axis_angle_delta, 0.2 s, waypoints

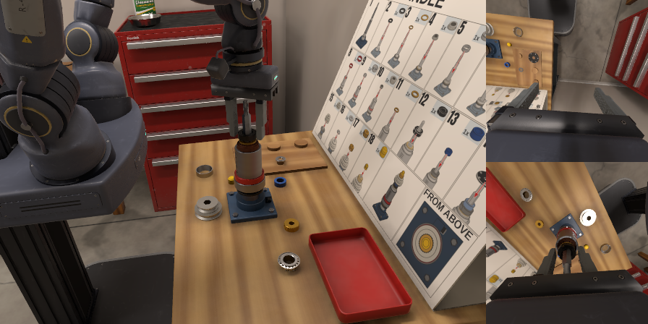R 414 -225 181, 0 0 -100, -87 49 0, 43. L 452 185 342, 0 0 -100, 0 100 0, 110. Base. Camera 337 -831 481, 9 85 -52, 99 -14 -5

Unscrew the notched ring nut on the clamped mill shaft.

right position: 0.0 -0.1 0.0; rotation: 0.00 0.00 -1.00 50.9
left position: 0.0 0.0 0.0; rotation: -0.27 -0.96 -0.02 0.1
base: 0.0 0.0 0.1
